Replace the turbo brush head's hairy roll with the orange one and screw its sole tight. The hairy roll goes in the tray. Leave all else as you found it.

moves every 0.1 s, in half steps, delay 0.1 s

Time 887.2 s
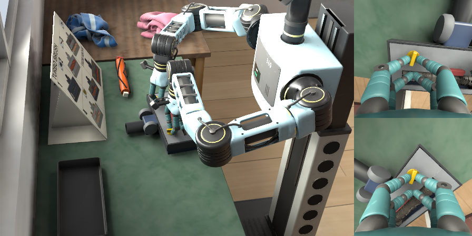C540 R489762592500600500551500586005t519490630i519511630m481507629r481493629e519719661 L501763555500600500456500590010t518513631i519487631m481495628r481505628e522714482

R505498519500382500500i500490496m500494497r500506497 L485500513500360500500
R501500518500380500500t500508497i500489495m500493497r500507497 L481500507500360500500
R499500519500380500500t500509496i500488494m500492496r500508496 L480500503500360500500e502522516
R495500518500382500500t500510496i500487494m500490496r500510496 L481500499501362502500
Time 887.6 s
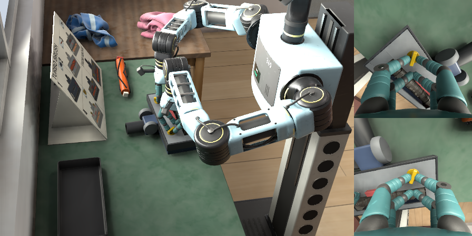C540 R490762595500600500483500599004t519490631i519510630m481506629r481494628e521717663 L498763558500600500404500529010t518513631i519487631m481495628r481505628e522716485

R492500517500384500500t500511495i500486493m500489495r500511495 L482500495501364502500
R491498513500398500500t500512495i500484492m500488494r500512494 L485500492500380500500e501504502
R492498508500416500500t500509496i500488494m500491495r500509495 L487500491500400500500e498492499
R495498505500448500500t500503499i500496499m500497499r500503499 L494500493500438500500t500481490i500528483m500520487r500481488e497488497
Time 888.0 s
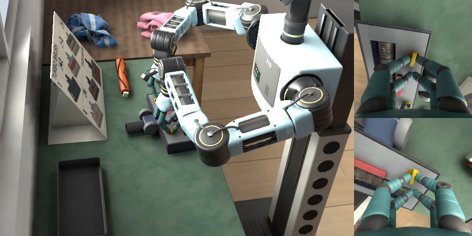C540 R488762598500600500423500564003t519490630i519510630m481506629r481494629e522715666 L494763557500600500414500450010t518513631i519487631m481495628r481505628e522719487

R498498501500480500500t500499500i500501500m500501500r500499500 L499498496500474500500t500494497i500511495m500502498r500498498
R503488497500520500500t500496500i500503500m500503500r500497500 L506490498500520500500t500504500i500497500m500489503r500511503
R508478492501556502500t500495500i500505500m500505500r500495500 L511480501500556500500t501505500i500494500m500487503r500513503
R511474487502596501500t500494500i500507500m500508501r500492501 L518474503501596502500t501506501r500511503
